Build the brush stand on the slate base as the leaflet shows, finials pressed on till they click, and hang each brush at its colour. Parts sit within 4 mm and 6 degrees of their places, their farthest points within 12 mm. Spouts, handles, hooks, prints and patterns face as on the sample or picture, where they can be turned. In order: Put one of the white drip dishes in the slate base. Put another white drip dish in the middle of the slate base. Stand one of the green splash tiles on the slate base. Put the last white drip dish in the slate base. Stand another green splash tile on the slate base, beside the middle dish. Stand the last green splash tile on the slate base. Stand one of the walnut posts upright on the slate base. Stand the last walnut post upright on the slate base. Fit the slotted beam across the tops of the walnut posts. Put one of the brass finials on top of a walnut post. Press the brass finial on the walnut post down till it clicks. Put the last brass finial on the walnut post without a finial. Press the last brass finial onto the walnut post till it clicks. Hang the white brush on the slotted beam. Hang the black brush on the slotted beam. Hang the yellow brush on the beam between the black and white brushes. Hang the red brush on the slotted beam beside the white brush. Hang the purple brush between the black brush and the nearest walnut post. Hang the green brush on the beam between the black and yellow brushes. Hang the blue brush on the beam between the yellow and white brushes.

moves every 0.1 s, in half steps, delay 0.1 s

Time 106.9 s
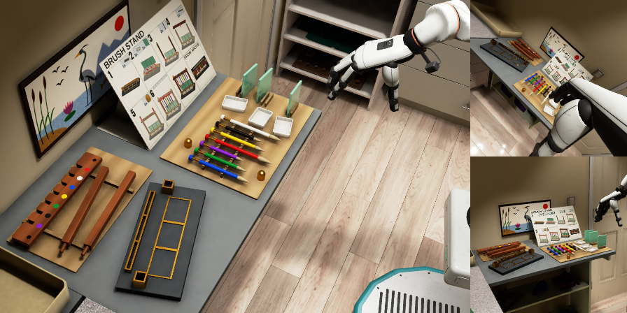C546 R600743540499600501404499527136t521485675i530648677m506649678r482650673l460647646e717676474

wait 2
Ri501500500m501500500r500485502l500497502
Ri503500500m502500500r501441491l502469509
Ri503500500m503500500r502417458l509424494
Rr503431425l510415454
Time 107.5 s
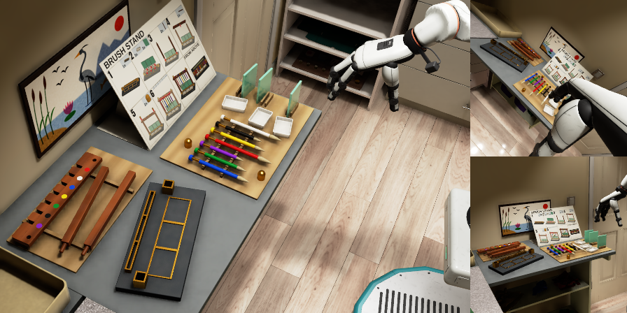C546 R600743540499600501404499527136t521485675i532648677m507649678r483606670l462625654e717676474

Rr502469435l506447436
Rl501487452
Rr501500492l500501479
Rr501500497l501501493
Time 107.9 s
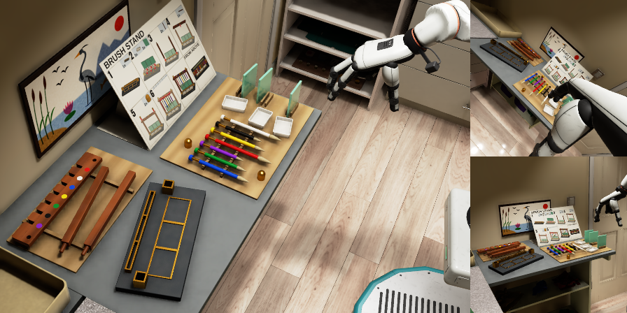C546 R600743540499600501404499527136t521484675i533648677m509649678r485556596l469555591e717676474

B502501500
Rl501501498 B507505500
B514511500
Rl500500499 B521517500
